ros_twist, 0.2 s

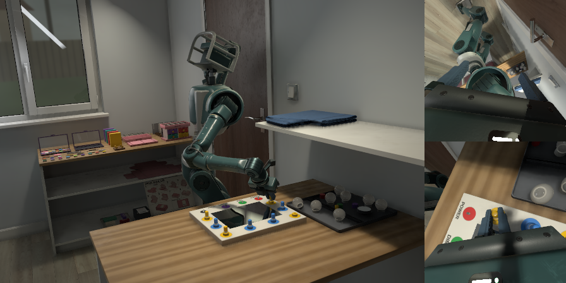R 164 -538 54, 44 46 -77, 73 -69 0, 13. L 101 362 418, 14 -57 -81, 84 -37 40, 110. Base. Camera -273 -1961 618, 14 97 -21, 99 -15 -6

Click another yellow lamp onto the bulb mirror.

right_twist: {linear: {x: 0.000, y: 0.000, z: -0.006}, angular: {x: 0.00, y: 0.00, z: 0.00}}
right_gripper: {position: 0.000}
left_twist: {linear: {x: 0.000, y: 0.000, z: 0.000}, angular: {x: 0.00, y: 0.00, z: 0.00}}
left_gripper: {position: 0.110}
cmd_vel: {linear: {x: 0.000, y: 0.000}, angular: {z: 0.00}}
